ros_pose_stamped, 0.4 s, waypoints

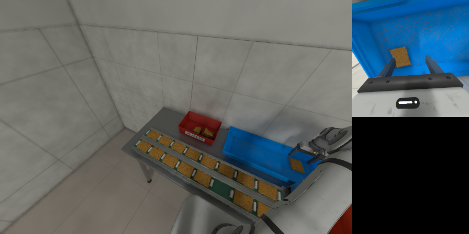R 668 -300 113, -1 0 -100, 6 100 0, 82. Base. Head 29 44. Camera -4 190 792, 63 36 -69, 49 -87 0
pose: {position: {x: 0.6678, y: -0.2995, z: 0.1130}, orientation: {x: -0.032, y: -0.999, z: -0.001, w: 0.005}}
gripper: {position: 0.0815}
base: {forward: 0.0000, left: 0.0000, turn_left: 0.000}
head: {pan: 0.514, tilt: 0.761}

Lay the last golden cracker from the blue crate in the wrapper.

pose: {position: {x: 0.6952, y: -0.3481, z: 0.1006}, orientation: {x: 0.051, y: -0.999, z: -0.001, w: 0.002}}
